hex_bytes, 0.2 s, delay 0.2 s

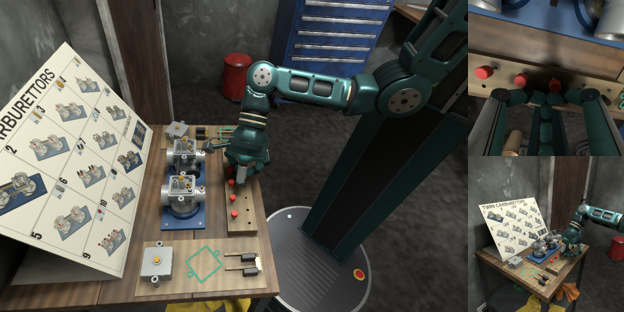R 61 496 411, 0 100 0, 23 0 97, 2, tips 0 -9 136, 8 5 136, -8 5 136. Base. Camera 520, 5 72 69, 100 -8 0

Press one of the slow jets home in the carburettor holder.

80080171B800800800FFF800800800800800800800800800800800800
